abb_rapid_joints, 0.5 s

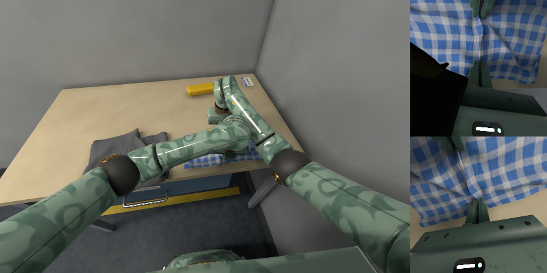R joints 54 2 -30 68 153 136 -20, 572 -115 814, 0 1 -100, 5 100 1, 3. L joints 63 -8 -76 79 70 -112 105, 466 -119 816, 30 -6 -95, -15 -99 1, 4. Torso joints 290. Base. Head -6 52. Camera 160 -7 1318, 62 -6 -78, -10 -100 0
T_ROB_R: MoveAbsJ [54.2,2.1,-29.6,67.7,152.7,135.7,-20.4], vmax, fine, tool0;
T_ROB_R: g_MoveTo 3.0;
T_ROB_L: MoveAbsJ [62.5,-7.9,-76.4,78.7,70.0,-111.5,105.3], vmax, fine, tool0;
T_ROB_L: g_MoveTo 3.7;
Set_torso [289.6];
Set_base [0.0,0.0,0.0];
Set_head [-5.7,51.7];

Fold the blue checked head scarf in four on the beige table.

T_ROB_R: MoveAbsJ [53.9,1.8,-23.5,72.0,148.8,143.0,-27.4], vmax, fine, tool0;
T_ROB_R: g_MoveTo 0.0;
T_ROB_L: MoveAbsJ [62.7,-4.0,-73.6,86.1,71.6,-111.0,106.4], vmax, fine, tool0;
T_ROB_L: g_MoveTo 0.0;
Set_base [0.0,-0.2,0.0];
